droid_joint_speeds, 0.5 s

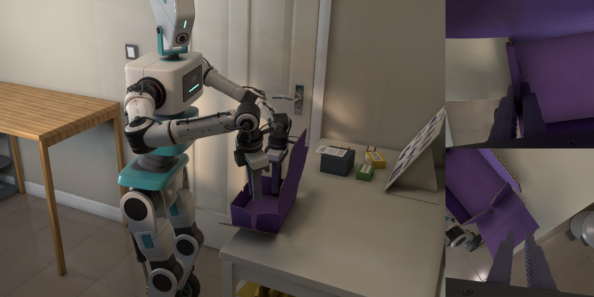R joints 83 66 -67 74 97 -101 -26, 492 -442 1042, 5 25 -97, 58 -79 -18, 17. L joints 68 -8 -73 60 61 -95 58, 486 -80 874, 0 0 -100, -8 -100 0, 9. Torso joints 396. Base. Camera 758 -1633 1694, -27 88 -39, 96 29 0

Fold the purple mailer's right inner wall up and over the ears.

[-0.10, 0.18, -0.06, 0.43, -0.17, 0.04, 1.23, 0.87, 0.00, 0.00, 0.00, 0.00, 0.00, 0.00, 0.00, 1.00, 0.000, 0.000, 0.000, 0.000]
